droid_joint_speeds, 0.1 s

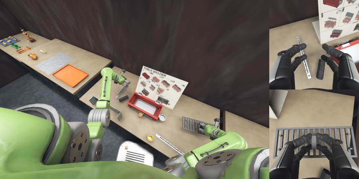R joints 59 -30 46 87 55 -102 71, 366 -472 88, 50 -5 -87, -11 -99 0, 7, tips 18 -12 146, 18 12 146, -18 12 146, -18 -12 146. L joints 12 -5 60 48 57 -97 69, 633 192 160, 44 -38 -82, -65 -76 1, 43, tips 19 30 146, 18 -29 147, -18 -29 147, -18 29 147. Torso joints 798. Base. Camera 105 12 815, 57 11 -81, 18 -98 0

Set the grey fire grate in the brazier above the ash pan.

[0.02, -0.04, 0.13, 0.04, 0.09, -0.17, 0.12, 1.00, 0.000, 0.000, 0.000, 0.000, 0.000, 0.000, 0.000, 0.000, 0.000, 0.000, 0.000, 0.000, 0.00, 0.00, 0.00, 0.00, 0.00, 0.00, 0.00, 0.66, 0.000, 0.000, 0.000, 0.000, 0.000, 0.000, 0.000, 0.000, 0.000, 0.000, 0.000, 0.000, 0.000, 0.000, 0.000, 0.00]
